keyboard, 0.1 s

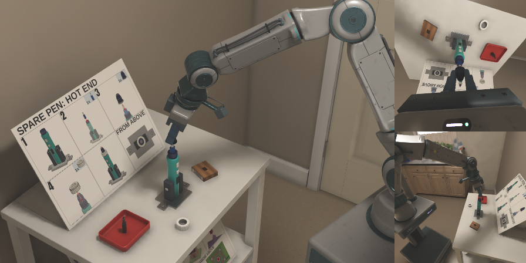R -61 941 1247, -32 94 10, -28 1 -96, 20. Camera 1151, 0 60 80, 100 0 0

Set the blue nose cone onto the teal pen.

> f2 w1 x20
